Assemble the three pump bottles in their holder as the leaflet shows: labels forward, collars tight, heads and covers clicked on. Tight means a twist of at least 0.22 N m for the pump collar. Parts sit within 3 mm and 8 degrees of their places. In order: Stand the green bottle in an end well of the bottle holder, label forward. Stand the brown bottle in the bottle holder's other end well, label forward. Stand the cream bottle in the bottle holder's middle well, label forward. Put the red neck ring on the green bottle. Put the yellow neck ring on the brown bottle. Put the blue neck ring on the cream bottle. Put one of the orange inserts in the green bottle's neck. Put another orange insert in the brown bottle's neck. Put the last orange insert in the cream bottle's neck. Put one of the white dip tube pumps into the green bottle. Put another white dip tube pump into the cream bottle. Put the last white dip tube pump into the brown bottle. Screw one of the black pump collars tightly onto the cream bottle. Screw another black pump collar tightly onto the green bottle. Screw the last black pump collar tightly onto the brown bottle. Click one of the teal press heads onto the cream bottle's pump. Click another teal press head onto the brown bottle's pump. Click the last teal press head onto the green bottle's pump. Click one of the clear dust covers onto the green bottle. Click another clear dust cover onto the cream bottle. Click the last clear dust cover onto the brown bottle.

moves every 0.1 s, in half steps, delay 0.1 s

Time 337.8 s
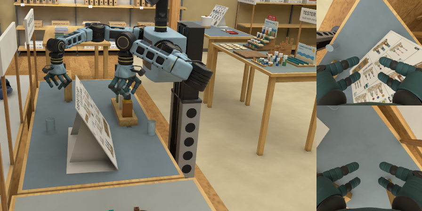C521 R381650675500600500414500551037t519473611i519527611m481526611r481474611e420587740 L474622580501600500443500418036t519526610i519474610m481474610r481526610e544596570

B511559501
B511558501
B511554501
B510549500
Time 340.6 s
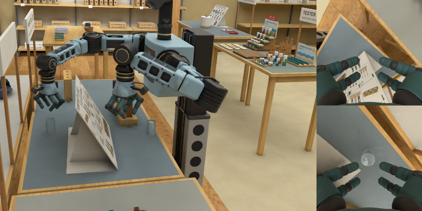C521 R384659629500600501414500551037t519473611i519527611m481526611r481474611e423592694 L477622534501600500443500418036t519526610i519474610m481474610r481526610e548596525

R500566494
R502572496
R502568500
R502552502
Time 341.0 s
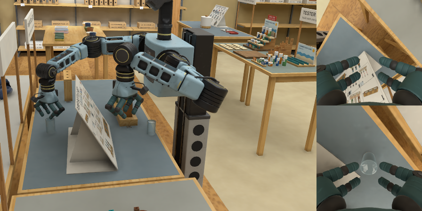C521 R384670628501600501414500551037t519473611i519527611m481526611r481474611e424598691 L477622534501600500443500418036t519526610i519474610m481474610r481526610e548596525

R502536502
R502518502
hold
hold
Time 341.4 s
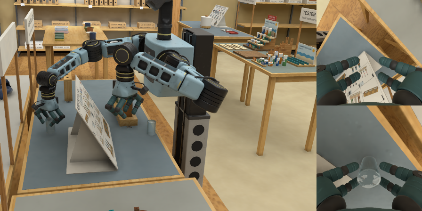C521 R384676628501600501414500551037t519473611i519527611m481526611r481474611e424601690 L477622534501600500443500418036t519526610i519474610m481474610r481526610e548596525

Rt500503498i500497498m500497498r500503498
hold
Rt500503498i500497498
Rt500504499i500496499m500497499r500503499
Rt500505500i500495500m500495500r500505500
Rt500505500i500495500m500495500r500505500
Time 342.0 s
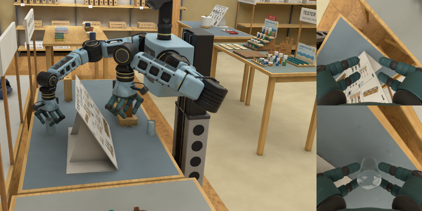C521 R384676628500600501414500551029t519478609i519523609m481523609r481477609e424600690 L477622534501600500443500418036t519526610i519474610m481474610r481526610e548596525

Rt500505500i500495500m500495500r500505500
Rt500501500i500498499m500498499r500502499
Rt500503498i500495497m500494496r500505497
Rt500505496i500491494m500490493r500509494
Rt500506495i500490493m500489493r500510493
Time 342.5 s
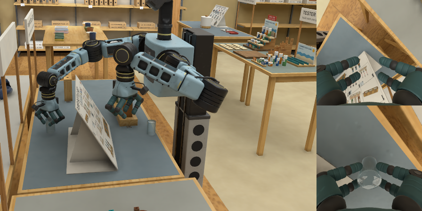C521 R384676628500600501414500551023t519481609i519520609m481520609r481480609e424600690 L477622534501600500443500418036t519526610i519474610m481474610r481526610e548596525

Ri500491494m500490494
Rt500505497i500492496r500509495
hold
hold
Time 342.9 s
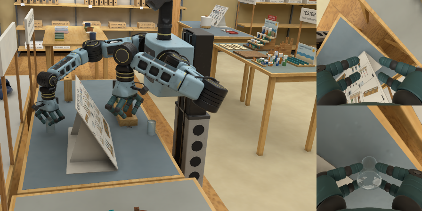C521 R384676628500600501414500551021t519482607i519518608m481519608r481481608e424600690 L477622534501600500443500418036t519526610i519474610m481474610r481526610e548596525

R502488502
R502472502
R502444504
R501416510
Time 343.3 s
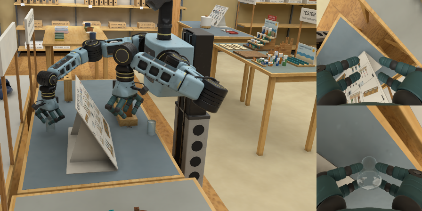C521 R384674628500600501414500551021t519482608i519518608m481519608r481481608e424598691 L477622534501600500443500418036t519526610i519474610m481474610r481526610e548596525

R501384520
R502364536
R502354560
R505356582
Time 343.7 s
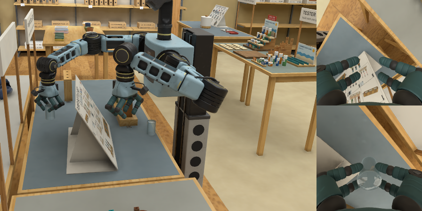C521 R384654632500600500414500551021t519482608i519518608m481519608r481481608e423588699 L477622534501600500443500418036t519526610i519474610m481474610r481526610e548596525

R510368607
R517384625500498498500e521446611
R532404638
R552422643
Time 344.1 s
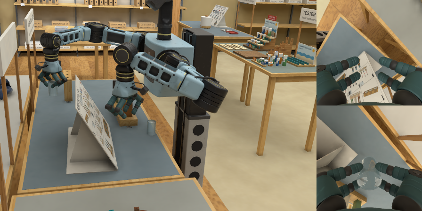C521 R386632650499600499414499551021t519482608i519518608m481519608r481481608e426578719 L477622534501600500443500418036t519526610i519474610m481474610r481526610e548596525

R580442637
R605458624
R630474602
R644486581
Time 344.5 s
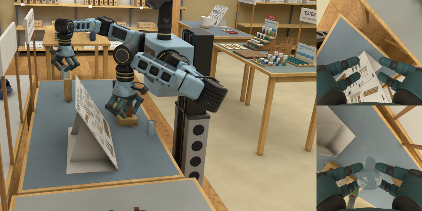C521 R400622672499600499414499550021t519482608i519518608m481519608r481481608e437578742 L477622534501600500443500418036t519526610i519474610m481474610r481526610e548596525

R639494560e568508576
R622500543e557508557
R591500527
R561500518
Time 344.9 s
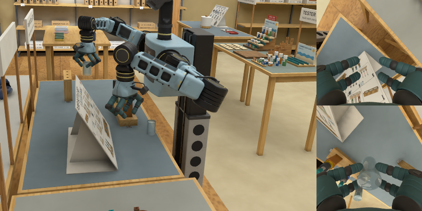C521 R422621682498600499414499550021t519482608i519518608m481519608r481481608e448579754 L478622534501600500443500418036t519526610i519474610m481474610r481526610e547596525

R533500510
hold
hold
hold
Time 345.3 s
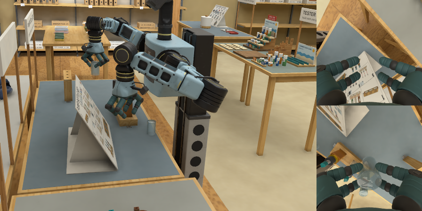C521 R428621684500600500414500550021t519482608i519518608m481519608r481481608e450580756 L477622534501600500443500418036t519526610i519474610m481474610r481526610e547596525

hold
hold
hold
R504500500
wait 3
B499500500
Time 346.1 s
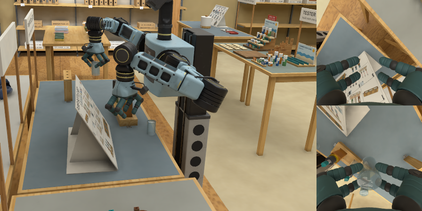C521 R428621683500600500414500550021t519482608i519518608m481519608r481481608e450580755 L477622534501600500443500418036t519526610i519474610m481474610r481526610e547596525

B491500500
B477500500
B463500499
B452500499
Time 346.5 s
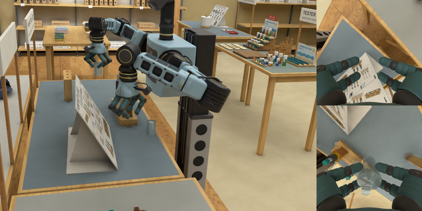C521 R436622685501600500414501550021t519482608i519518608m481519608r481481608e459580758 L485622536501600500443501418036t519526610i519474610m481474610r481526610e557596527

B446500499
B447500499
B454500499
B466500500
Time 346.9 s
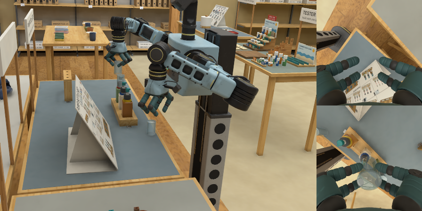C521 R460621692500600500414500551021t519482608i519518608m481519608r481481608e480580764 L508622542500600500443500418036t519526610i519474610m481474610r481526610e577596532

Rt500504499i500492495 B481500500
hold
hold
hold
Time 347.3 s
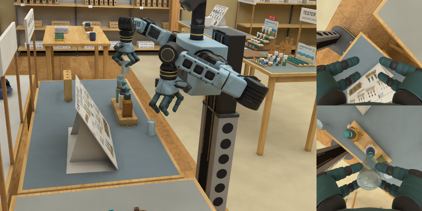C521 R463621693500600500414500551021t519481608i519518608m481519608r481481608e485580765 L512622543501600500443500418036t519526610i519474610m481474610r481526610e582596533

hold
hold
hold
hold
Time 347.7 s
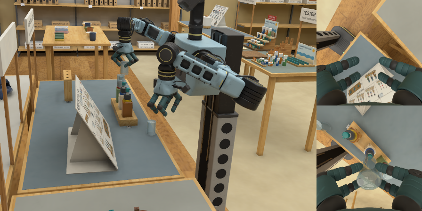C521 R464621693500600500414500551021t519481608i519518608m481519608r481481608e485580765 L512622543500600500443500418036t519526610i519474610m481474610r481526610e582596534

hold
R500490502
R504484504
R506502504
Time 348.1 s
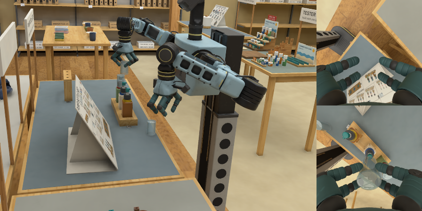C521 R463620693500600500414500551021t519481608i519518608m481519608r481481608e485580765 L512622543501600500443500418036t519526610i519474610m481474610r481526610e582596534

R504528504
R502544502
R502544502
R502532502
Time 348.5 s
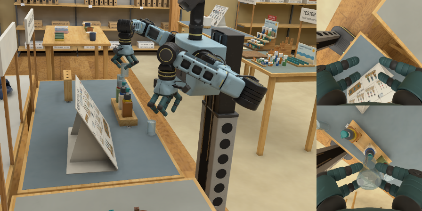C521 R463626693501600500414500551021t519481608i519518608m481519608r481481608e485582766 L512622543501600500443500418036t519526610i519474610m481474610r481526610e582596534

R502520502
R502510502t500505497
hold
hold
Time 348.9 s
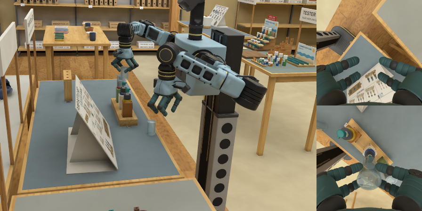C521 R463629693500600500414500551021t519482608i519518608m481519608r481481608e486583766 L512622543501600500443500418036t519526610i519474610m481474610r481526610e582596534

R502500500
hold
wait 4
R504510502498500504500
R506524502497500510500
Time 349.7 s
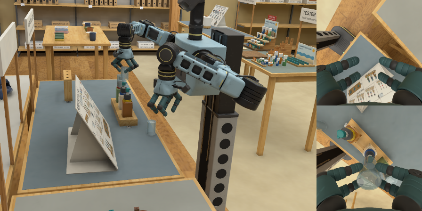C521 R463629693500600500414500551021t519482608i519518608m481519608r481481608e486583766 L512622543501600500443500418036t519526610i519474610m481474610r481526610e582596534

R508540504495500514500
R508550504495500516500
R508546502495500512500
R506536502
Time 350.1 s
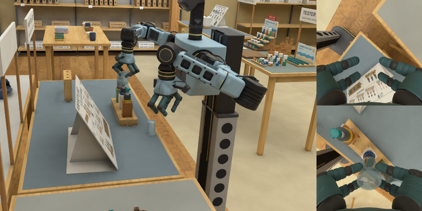C521 R464637694492600497414494551021t519482608i519518608m481519608r481481608e489586769 L512622543501600500443500418036t519526610i519474610m481474610r481526610e582596534

R504524500
R500514500
R496508500
R494504500
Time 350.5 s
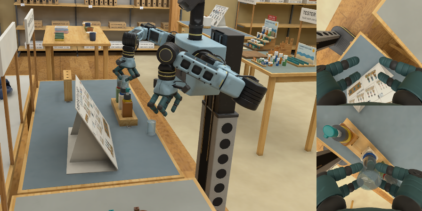C521 R464640693491600497414494551021t519482608i519518608m481519608r481481608e489587769 L512622543501600500443500418036t519526610i519474610m481474610r481526610e582596534

R494504500500500496500
R496506500503500490500
R498512500505500486500
R498518500505500484500
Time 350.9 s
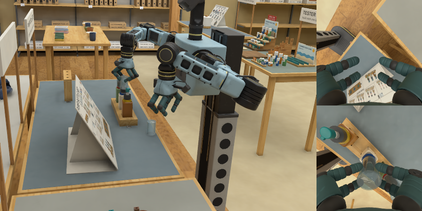C521 R463642693496600498414497551021t519482608i519518608m481519608r481481608e487587768 L512622543501600500443500418036t519526610i519474610m481474610r481526610e582596534

R500524500
R502526502
R502524502
R502522502
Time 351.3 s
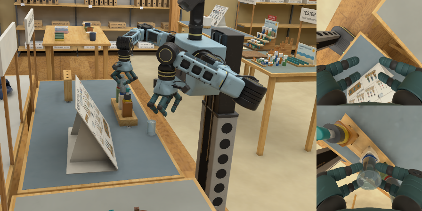C521 R463646693500600500414501551021t519482608i519518608m481519608r481481608e486588766 L512622543501600500443500418036t519526610i519474610m481474610r481526610e582596534

R502518502
R502520502
Ri500493497m500492496
hold
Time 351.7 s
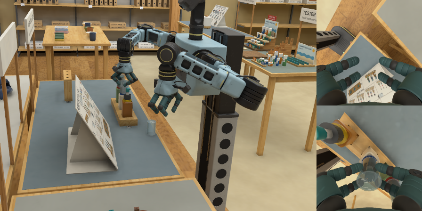C521 R463647693500600499414500551020t519482607i519518607m481519607r481481607e485588766 L512622543500600500443500418036t519526610i519474610m481474610r481526610e582596534

hold
R502506502
R502498502t500503498i500494497m500494497r500506497
R502496502t500501499i500498499m500498499r500502499
Rt500499500i500501500m500501500r500499500
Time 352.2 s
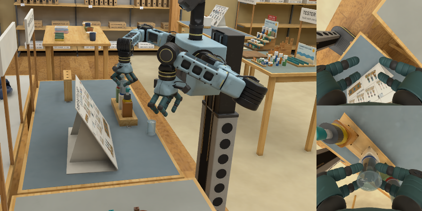C521 R463647693500600500414500551021t519482607i519519607m481519607r481481607e485588766 L512622543501600500443500418036t519526610i519474610m481474610r481526610e582596533

Rt500497500i500503500m500503500r500497500
R504500502t500496500i500504500m500503500r500496500
Rt500494502i500505502m500505502r500495502
R502500502t500494503i500506503m500505503r500495503
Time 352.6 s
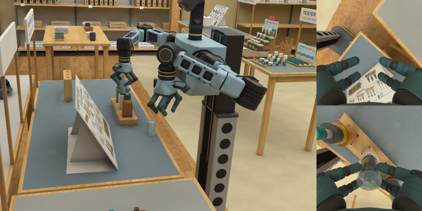C521 R463647693500600500414500551028t519478607i519522608m481523608r481478608e486588766 L512622543501600500443500418036t519526610i519474610m481474610r481526610e582596534

Rt500497502i500504502m500503502r500497502
Rt500499501i500502501
hold
R502496500
R502484502e502486500
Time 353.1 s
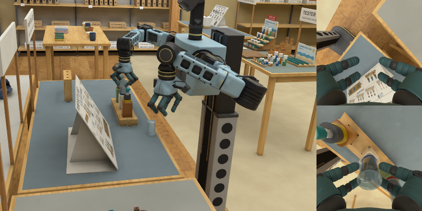C521 R463647693500600499414500551035t519474610i519526610m481526610r481474610e486588767 L512622543501600500443500418036t519526610i519474610m481474610r481526610e582596534

R502470500t500499501i500501501m500501501r500499501e500482498
R504452496e496482494
R511444489t500499501e492482494
R528448461i500501501r500499501
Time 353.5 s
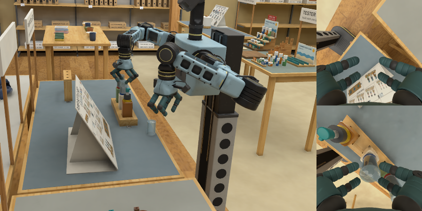C521 R463640692500600499414500551037t519473611i519526611m481526611r481474611e485585766 L512622543501600500443500418036t519526610i519474610m481474610r481526610e582596534

R548460431
R570476398
R585490374e410452383
R594502365
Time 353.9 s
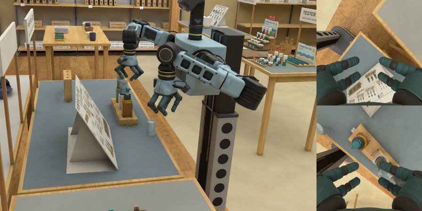C521 R473634677500600500414500551038t519473611i519527611m481527611r481473611e474579753 L512622543501600500443500418036t519526610i519474610m481474610r481526610e582596533

R596510361
R598518363
R595528367e458482321
R589542379
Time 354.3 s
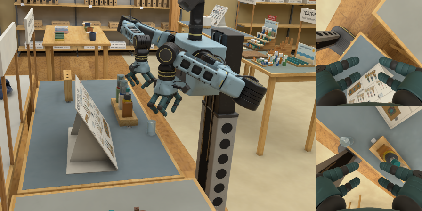C521 R489637653499600501414499551038t519473611i519527611m481527611r481473611e461573723 L512622543501600500443500418036t519526610i519474610m481474610r481526610e582596533

R578554394
R558566421
R541574446
R523572473
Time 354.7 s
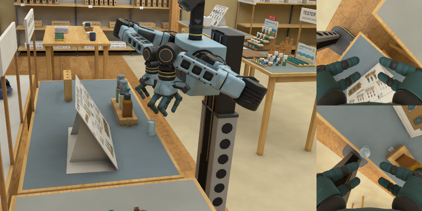C521 R500648637500600501414499551038t519473611i519527611m481527611r481473611e461576700 L512622543501600500443500418036t519526610i519474610m481474610r481526610e582596533

R513564489498500500500
R504548498
R502532500
R502516502
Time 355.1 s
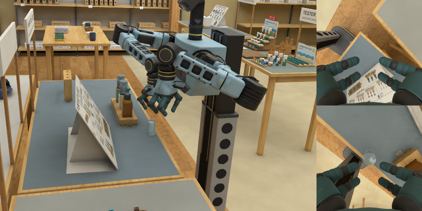C521 R501657636500600501414500551038t519473611i519527611m481527611r481473611e460580696 L512622543501600500443500418036t519526610i519474610m481474610r481526610e582596534

hold
hold
hold
hold
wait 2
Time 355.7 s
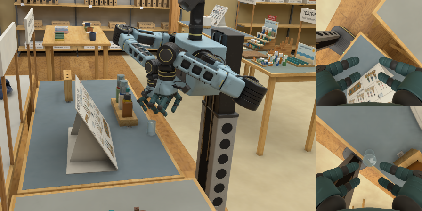C521 R501658636500600500414500551038t519473611i519527611m481527611r481473611e460580696 L512622543501600500443500418036t519526610i519474610m481474610r481526610e582596534

R500512502
R500528502
R498554500
R498570500
R498576500498500500500
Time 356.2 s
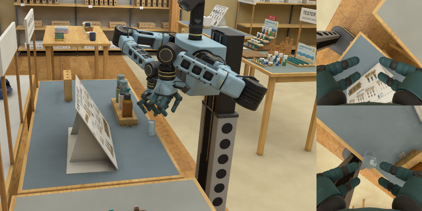C521 R501664635500600501414500551038t519473611i519527611m481527611r481473611e460585694 L512622543501600500443500418036t519526610i519474610m481474610r481526610e582596534

R500568502
R502550502
R502532504
R502516502
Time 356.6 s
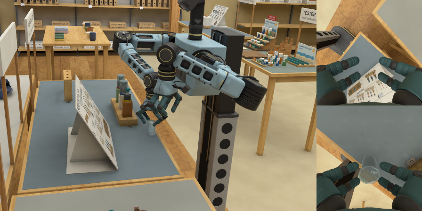C521 R501675635500600500414500551038t519473611i519527611m481527611r481473611e460590693 L512622543501600500443500418036t519526610i519474610m481474610r481526610e582596534

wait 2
Rt500503498i500497498m500497498r500503498
hold
Rt500503498m500497498
Rt500504499i500497499m500496499r500503499
